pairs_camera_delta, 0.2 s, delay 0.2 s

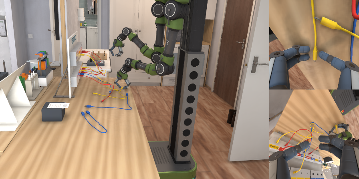R -171 -287 2122, -23 97 2, 84 20 -51, 21, tips 0 -20 129, 12 19 130, -12 18 130. L -101 -8 2011, -2 92 39, -96 -13 24, 21, tips 0 20 130, 12 -18 130, -12 -18 131. Base. Camera 1429, 5 -95 -31

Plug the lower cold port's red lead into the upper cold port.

R: position x=-10 y=+62 z=-93 rotation rx=+2.0 ry=-0.8 rz=-1.9 grip=-1 thumb thumb_x=+0 thumb_y=+0 thumb_z=+0 index index_x=+0 index_y=+0 index_z=+0 middle middle_x=+0 middle_y=+0 middle_z=+0 | L: position x=+3 y=-35 z=-65 rotation rx=+0.9 ry=-3.1 rz=-1.1 grip=+1 thumb thumb_x=+0 thumb_y=+0 thumb_z=+0 index index_x=+0 index_y=+0 index_z=+0 middle middle_x=+0 middle_y=+0 middle_z=+0 | base forward=+0 left=+0 turn_left=+0.0
